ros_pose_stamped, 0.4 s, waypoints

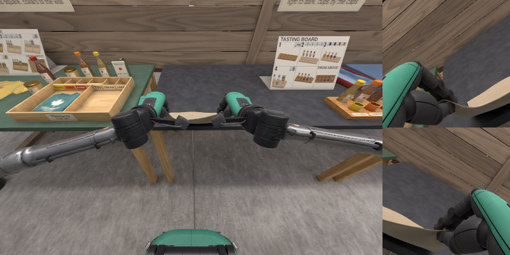R 515 -112 144, 49 18 -85, 87 0 50, 0, tips 15 41 124, 25 48 125, 6 47 126, -10 43 56, -22 42 51. L 514 96 144, 51 -5 -86, -86 0 -51, 0, tips 14 -42 124, 23 -49 125, 6 -48 125, -10 -43 56, -22 -41 51. Base. Head 0 38. Camera 153 0 448, 68 0 -73, 0 -100 0
right_pose: {position: {x: 0.5146, y: -0.1115, z: 0.1438}, orientation: {x: 0.665, y: 0.695, z: 0.245, w: 0.119}}
right_gripper: {position: 0.0000}
right_thumb: {thumb_x: 0.0153, thumb_y: 0.0407, thumb_z: 0.1242}
right_index: {index_x: 0.0250, index_y: 0.0484, index_z: 0.1252}
right_middle: {middle_x: 0.0062, middle_y: 0.0474, middle_z: 0.1260}
right_ring: {ring_x: -0.0101, ring_y: 0.0431, ring_z: 0.0557}
right_little: {little_x: -0.0219, little_y: 0.0418, little_z: 0.0510}
left_pose: {position: {x: 0.5142, y: 0.0962, z: 0.1445}, orientation: {x: -0.676, y: 0.687, z: -0.204, w: 0.169}}
left_gripper: {position: 0.0000}
left_thumb: {thumb_x: 0.0145, thumb_y: -0.0417, thumb_z: 0.1245}
left_index: {index_x: 0.0234, index_y: -0.0487, index_z: 0.1252}
left_middle: {middle_x: 0.0061, middle_y: -0.0478, middle_z: 0.1252}
left_ring: {ring_x: -0.0100, ring_y: -0.0426, ring_z: 0.0558}
left_little: {little_x: -0.0217, little_y: -0.0413, little_z: 0.0507}
base: {forward: 0.0000, left: 0.0000, turn_left: 0.000}
head: {pan: 0.001, tilt: 0.665}

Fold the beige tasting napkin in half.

right_pose: {position: {x: 0.5167, y: -0.1115, z: 0.1479}, orientation: {x: 0.667, y: 0.696, z: 0.239, w: 0.113}}
right_thumb: {thumb_x: 0.0192, thumb_y: 0.0723, thumb_z: 0.1084}
right_index: {index_x: 0.0182, index_y: 0.0327, index_z: 0.1175}
right_middle: {middle_x: 0.0040, middle_y: 0.0318, middle_z: 0.1160}
right_ring: {ring_x: -0.0100, ring_y: 0.0426, ring_z: 0.0558}
right_little: {little_x: -0.0215, little_y: 0.0417, little_z: 0.0513}
left_pose: {position: {x: 0.5155, y: 0.0963, z: 0.1511}, orientation: {x: -0.679, y: 0.689, z: -0.195, w: 0.160}}
left_thumb: {thumb_x: 0.0190, thumb_y: -0.0734, thumb_z: 0.1080}
left_index: {index_x: 0.0184, index_y: -0.0321, index_z: 0.1171}
left_middle: {middle_x: 0.0043, middle_y: -0.0330, middle_z: 0.1160}
left_ring: {ring_x: -0.0105, ring_y: -0.0421, ring_z: 0.0560}
left_little: {little_x: -0.0212, little_y: -0.0411, little_z: 0.0511}
base: {forward: 0.0001, left: 0.0001, turn_left: 0.000}
